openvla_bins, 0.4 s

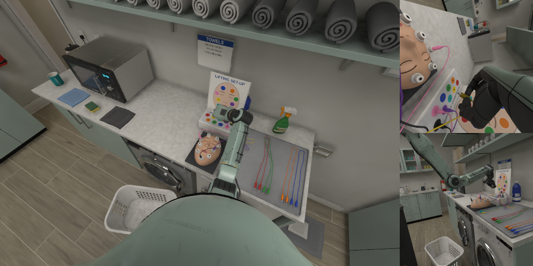R 142 -94 988, 28 3 96, -87 -42 27, 0, tips 23 45 128, 25 68 131, 8 54 76, -13 51 68. Base. Camera 911, 0 -61 -80

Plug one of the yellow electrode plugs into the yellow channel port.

109 86 180 154 141 118 1 128 128 128 128 128 128 128 128 128 128 128 128 128 128 128
